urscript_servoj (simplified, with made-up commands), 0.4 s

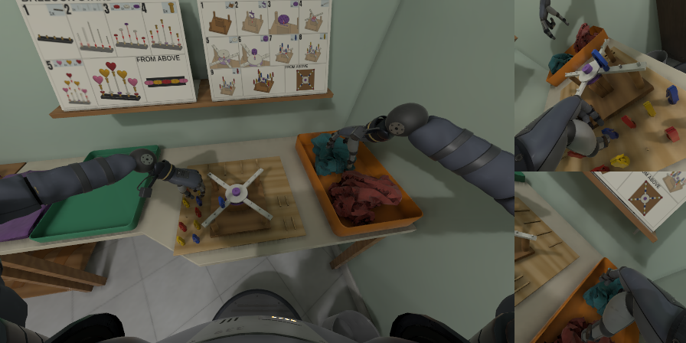R joints 67 64 -63 107 69 -64 23, 564 -286 221, 0 1 -100, 95 32 0, 92, tips 15 -7 124, 24 101 125, 6 100 125, -10 40 66, -21 40 60. L joints 76 60 -98 96 114 -47 -61, 489 233 74, 0 0 -100, -17 99 0, 8, tips 15 -30 124, 16 -63 125, 6 -43 74, -10 -40 66, -22 -39 59. Torso joints 702. Base. Head 0 49. Camera 128 0 631, 66 0 -75, 0 -100 0
right: servoj([1.1775, 1.1226, -1.0990, 1.8634, 1.2034, -1.1227, 0.4077])
right: rq_move(10)
right: set_thumb([0.015, -0.007, 0.124])
right: set_index([0.024, 0.101, 0.125])
right: set_middle([0.006, 0.100, 0.125])
right: set_ring([-0.010, 0.040, 0.066])
right: set_little([-0.021, 0.040, 0.060])
left: servoj([1.3182, 1.0523, -1.7063, 1.6751, 1.9949, -0.8184, -1.0624])
left: rq_move(234)
left: set_thumb([0.015, -0.030, 0.124])
left: set_index([0.016, -0.063, 0.125])
left: set_middle([0.006, -0.043, 0.074])
left: set_ring([-0.010, -0.040, 0.066])
left: set_little([-0.022, -0.039, 0.059])
set_torso([0.702])
set_base([0.000, 0.000, 0.0000])
set_head([-0.0001, 0.8533])

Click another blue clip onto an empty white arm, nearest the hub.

right: rq_move(9)
left: servoj([1.2943, 1.0439, -1.7057, 1.6599, 1.9928, -0.8021, -1.0796])
left: rq_move(235)
left: set_thumb([0.015, -0.031, 0.124])
left: set_index([0.015, -0.063, 0.125])
left: set_ring([-0.010, -0.040, 0.065])
left: set_little([-0.021, -0.039, 0.059])
